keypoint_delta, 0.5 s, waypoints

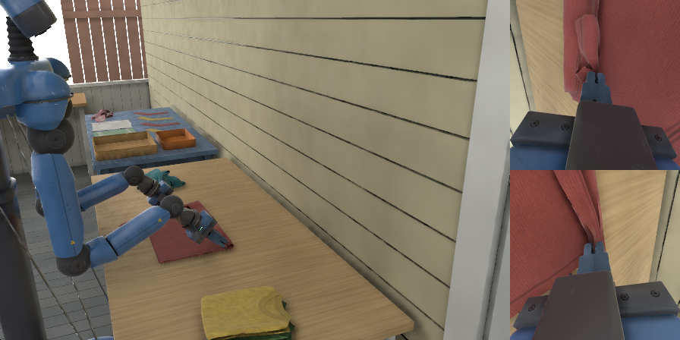R -130 727 1372, 66 70 27, 65 -71 26, 4. L -319 718 1639, 64 72 26, -66 70 -27, 2. Base. Camera 753, -1 33 95, 100 3 0

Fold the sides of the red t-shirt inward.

R501500500502497502496504499 L547460519479516492482520494 B500500500
